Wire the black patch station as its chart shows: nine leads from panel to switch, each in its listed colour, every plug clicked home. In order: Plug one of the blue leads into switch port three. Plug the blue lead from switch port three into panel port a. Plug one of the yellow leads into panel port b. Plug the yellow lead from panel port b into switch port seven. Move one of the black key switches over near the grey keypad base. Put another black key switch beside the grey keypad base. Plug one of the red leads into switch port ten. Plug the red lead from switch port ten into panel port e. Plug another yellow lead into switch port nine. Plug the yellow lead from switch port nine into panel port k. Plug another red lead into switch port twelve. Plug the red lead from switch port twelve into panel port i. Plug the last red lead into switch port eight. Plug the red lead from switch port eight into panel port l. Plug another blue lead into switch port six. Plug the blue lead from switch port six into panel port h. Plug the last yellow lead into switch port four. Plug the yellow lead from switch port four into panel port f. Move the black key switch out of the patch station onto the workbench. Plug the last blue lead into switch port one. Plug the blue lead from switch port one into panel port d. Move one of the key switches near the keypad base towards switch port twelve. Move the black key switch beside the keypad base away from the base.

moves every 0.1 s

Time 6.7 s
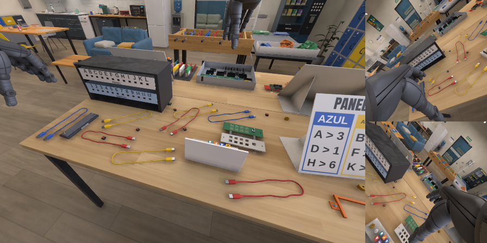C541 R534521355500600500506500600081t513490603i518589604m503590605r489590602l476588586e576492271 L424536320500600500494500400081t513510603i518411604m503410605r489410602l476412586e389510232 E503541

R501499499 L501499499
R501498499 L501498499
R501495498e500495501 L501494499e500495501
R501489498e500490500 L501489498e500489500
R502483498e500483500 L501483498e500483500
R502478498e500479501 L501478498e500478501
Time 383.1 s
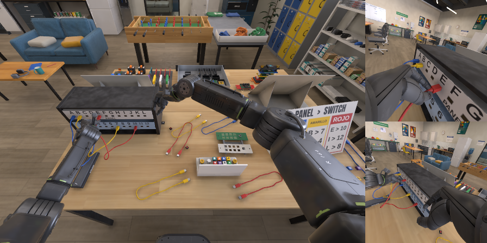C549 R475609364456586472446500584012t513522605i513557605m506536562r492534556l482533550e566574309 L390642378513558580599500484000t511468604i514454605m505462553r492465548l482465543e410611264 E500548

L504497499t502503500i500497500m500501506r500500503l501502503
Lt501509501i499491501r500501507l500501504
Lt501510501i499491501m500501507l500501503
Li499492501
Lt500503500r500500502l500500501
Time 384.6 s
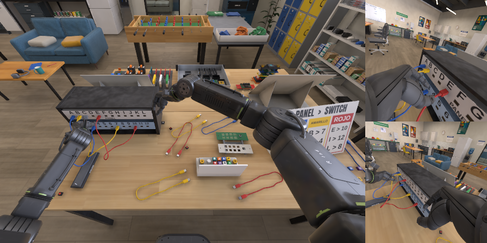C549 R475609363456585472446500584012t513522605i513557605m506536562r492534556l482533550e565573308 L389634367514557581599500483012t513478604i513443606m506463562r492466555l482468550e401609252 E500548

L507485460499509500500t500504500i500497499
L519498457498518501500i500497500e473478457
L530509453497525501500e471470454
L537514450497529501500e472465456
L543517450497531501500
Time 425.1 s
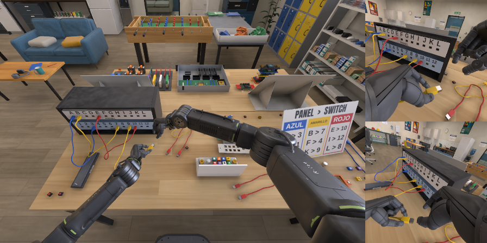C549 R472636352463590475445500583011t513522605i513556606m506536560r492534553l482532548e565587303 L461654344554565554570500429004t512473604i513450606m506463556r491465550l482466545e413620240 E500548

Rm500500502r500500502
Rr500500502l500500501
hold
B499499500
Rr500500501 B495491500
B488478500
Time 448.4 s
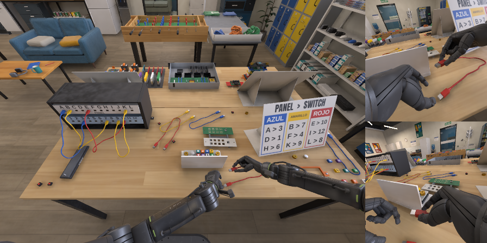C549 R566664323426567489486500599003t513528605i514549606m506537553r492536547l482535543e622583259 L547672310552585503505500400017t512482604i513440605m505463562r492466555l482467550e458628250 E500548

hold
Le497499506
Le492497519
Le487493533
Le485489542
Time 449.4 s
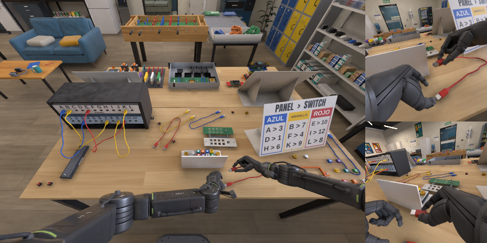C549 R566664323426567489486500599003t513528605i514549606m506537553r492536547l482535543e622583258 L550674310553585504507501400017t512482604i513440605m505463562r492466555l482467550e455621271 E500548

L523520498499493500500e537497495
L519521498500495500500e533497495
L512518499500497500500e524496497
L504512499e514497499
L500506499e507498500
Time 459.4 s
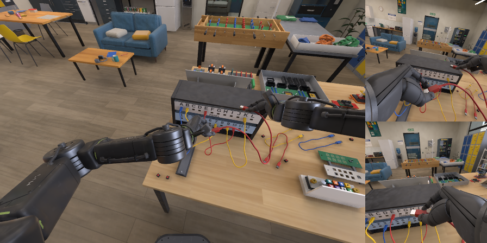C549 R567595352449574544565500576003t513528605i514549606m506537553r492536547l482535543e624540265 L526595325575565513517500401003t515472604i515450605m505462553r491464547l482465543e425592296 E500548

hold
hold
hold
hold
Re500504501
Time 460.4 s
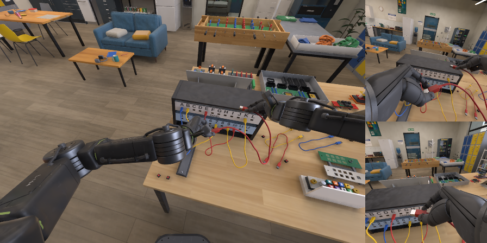C549 R567596352449574543565500576003t513528605i514549606m506537553r492536547l482535543e627549263 L527596325575564513517500401003t515472604i515450605m505462553r491464547l482465543e426593296 E500548

Re502524496 Le501503501
Re501522497 Le501502499
Re500522497
Re500521497
Re499521498
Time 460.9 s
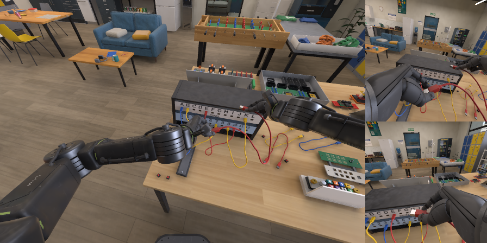C549 R567595352449574543565500576003t513528605i514549606m506537553r492536547l482535543e627558262 L527595325575564513517500401003t515472604i515450605m505462553r491464547l482465543e426593296 E500548

Re498523498
Re497525498
Re496527498
Re495528498
Re493533497
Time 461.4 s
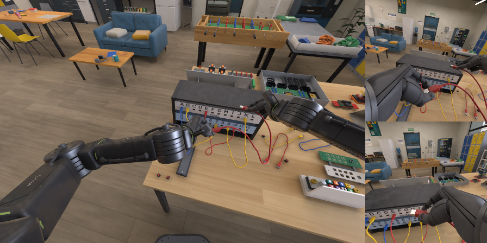C549 R567595352449574543565500576003t513528605i514549606m506537553r492536547l482535543e626568260 L527595325575564513517500401003t515472604i515450605m505462553r491464547l482465543e426593296 E500548

Re490537498
Re486542498
R499499499e481547499
Re475552499
R500501499e472550499 L498500501
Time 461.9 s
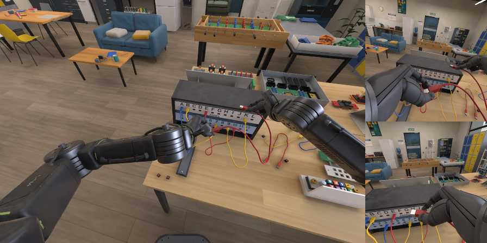C549 R567595352449574543565500576003t513528605i514549606m506537553r492536547l482536543e620587259 L527595325575564513517500401003t515472604i515450605m505462553r491464547l482465543e426593296 E500548

R503509499e482532495 L495503509
R507520501e493516490 L491507519
R512532502500503500500 L487511530
R516543504501507500500 L484515539e484493497
R520553504501514500500 L481517547e485492498
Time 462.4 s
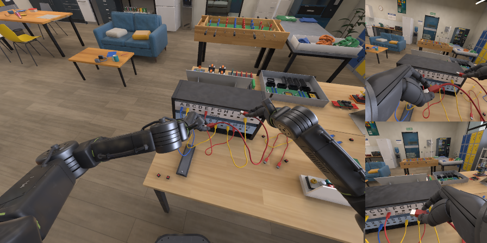C549 R571605354450574545567500574003t513528605i514549606m506537553r492536547l482535543e615597255 L523599335575565513517500401003t515472604i515450605m505462553r491464547l482465543e422592295 E500548

R522561505501520500500e475535485 L479519552e488492499
R523566505501526500500 L479518552500499499500e492494500
R522568505501530501500 L480517549e496494502
R521565504501534500500 L483515542e499494503
R518558504501535500500 L485513535t501486496i501516494
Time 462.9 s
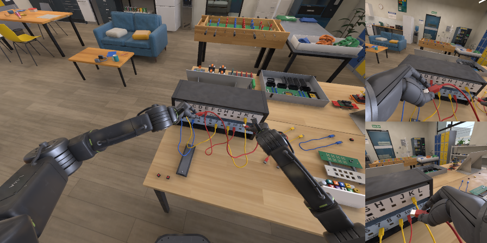C549 R582633357469573561590501544003t513528605i514549606m506537553r492536547l482535543e601613249 L516607356576564513517499401003t515472604i515450605m505462553r491464547l482465543e418589295 E500548

R515549503502536500500 L488510528
R511540503502536500500 L490507522
R508531503502536500500e440520523 L494504513
R506525504502535499500e435515528
R504522506501533499500e439507532 L499500501
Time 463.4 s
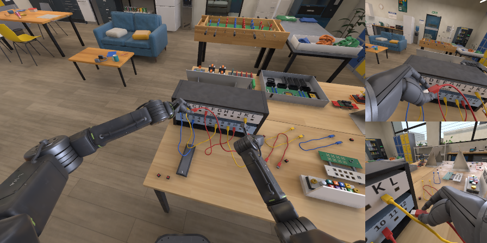C549 R589651359505571570600501493003t513528605i514549606m506537553r492536547l482535543e577624255 L512610366576564513517500401003t514472604i513451605m505462553r491464547l482465543e419588296 E500548

R503521509501528499500e453497537
R504520516501521499500
R505518521501514500500
R506515521
R505510517
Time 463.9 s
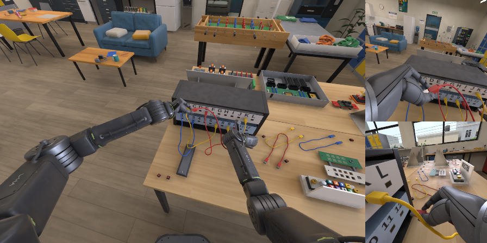C549 R593661366526570566593500464003t513528605i514549606m506537553r492536547l482535543e564620271 L512610366576564513517500402003t514472604i513451605m505462553r491464547l482465543e419588296 E500548

R503505509
R501502503
hold
hold
hold
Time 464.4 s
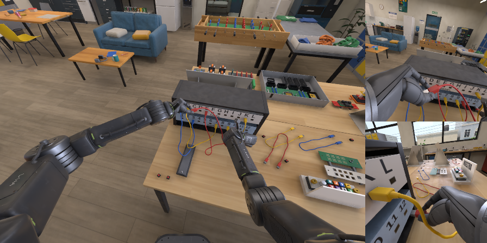C549 R593663368526571566593501463003t513528605i514549606m506537553r492536547l482535543e563618274 L512610366576564513517500402003t514472604i513451605m505462553r491464547l482465543e419588296 E500548

hold
R500499499
hold
R500499499 L501499499
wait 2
L500500499
R500499499
hold
R500499501502500499500
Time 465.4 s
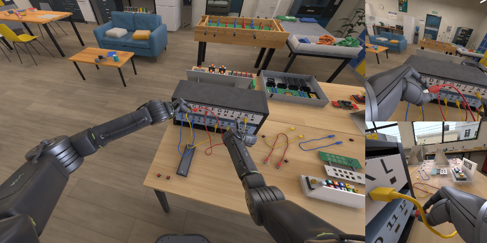C549 R593663369526571566593501463003t513528605i514549606m506537553r492536547l482535543e563618274 L512611366576564513517500402003t514472604i513451605m505462553r491464547l482465543e419588296 E500548

R501500503505499498500
R501500505505499498500
R502500506
R502499507502500499500
R501499505
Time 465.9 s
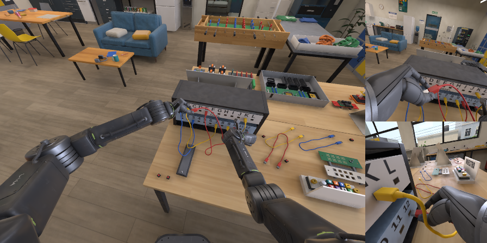C549 R594663371526567570593501464003t513528605i514549606m506537553r492536547l482535543e563617276 L512611366576564513517500402003t514472604i513451605m505462553r491464547l482465543e419588296 E500548

R501499503
R500499502 Lt501485495i503515494
R501499502
R501499503
hold
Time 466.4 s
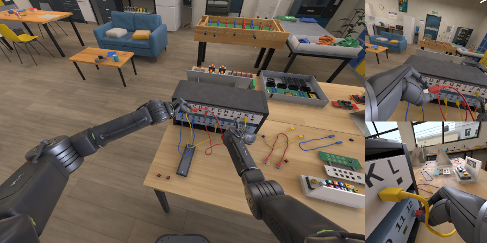C549 R594663373527566570593500464003t512528605i514549606m506537553r492536547l482535543e563616278 L512610366576564513517500402003t512472604i515451605m505462553r491464547l482465543e419588296 E500548

hold
R500500501
hold
hold
hold
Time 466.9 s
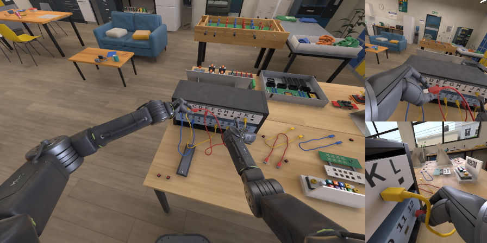C549 R594663374527566570593500464003t512528605i514549606m506537553r492536547l482535543e563616279 L512610366576564513517500402003t512472604i515451605m505462553r491464547l482465543e419588296 E500548

R500500500t502519494i503482493 Lt504485495
R500501501t503527489i504475488l500499501
Rt503528487i503472486
R500500503t503528487
R500500503
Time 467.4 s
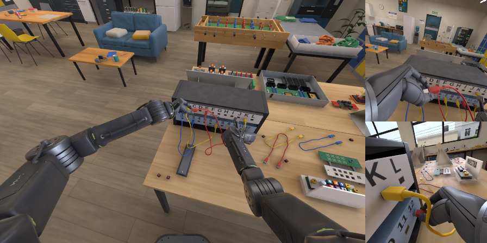C549 R594663374527566570593500464001t511530605i514550606m506537553r492536547l482535543e563615280 L512610366576564513517500402003t512472604i515451605m505462553r491464547l482465543e420588296 E500548

R500500503l500501499
R500500503
R500500503 Lt505485495
R500500503
hold
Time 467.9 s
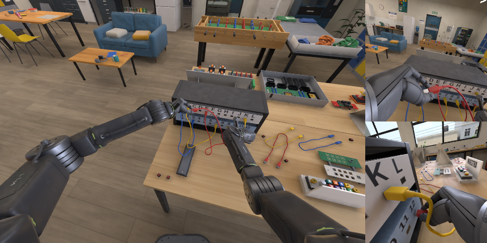C549 R594663375527566570593500464001t510530605i514550607m506537553r491536547l481536543e563614281 L512610366576564513517500402003t514472604i515451605m505462553r491464547l482465543e420588297 E500548

hold
hold
Rt504521492i503477490
R500501501t504516495i503481493
Rt503513496i501485494
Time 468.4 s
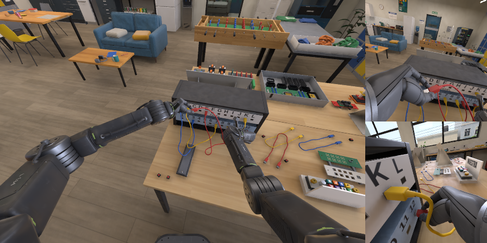C549 R594663375527566570593500464001t511530605i516550607m506537553r491536547l481536542e562614281 L512610366576564513517500402003t515472604i515451605m505462553r491464547l482465543e420588297 E500548

R500500501t503510497i499487495
R501500500t502508497i498489496l501499501
Rt502507498i501490497m500500502r500500501l501499502
Rt502507499i501491498m500500503r500499502 L500499499
Rt503506499m500500503r500499503l500499502
